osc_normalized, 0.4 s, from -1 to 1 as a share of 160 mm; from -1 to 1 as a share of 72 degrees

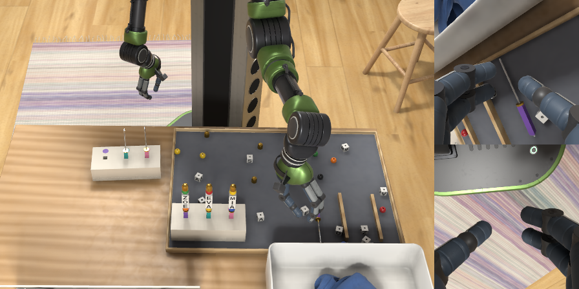R 73 -198 548, 0 -1 -100, 100 0 0, 27, tips 0 -23 145, 12 22 147, -12 22 147. L 445 667 926, 10 47 -88, 9 -88 -47, 21, tips 0 20 146, 12 -18 147, -12 -18 147. Base. Camera 1283 1043 2102, -54 -42 -73, -63 78 2

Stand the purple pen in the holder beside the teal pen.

[0.000, 0.000, 0.000, 0.000, 0.000, 0.000, 0.57, 0.000, 0.000, 0.000, 0.000, 0.000, 0.000, 0.000, 0.000, 0.000, -0.189, 0.013, -0.090, -0.145, -0.014, 0.175, 0.67, 0.000, 0.000, 0.000, 0.000, 0.000, 0.000, 0.000, 0.000, 0.000, 0.000, 0.000, 0.000]
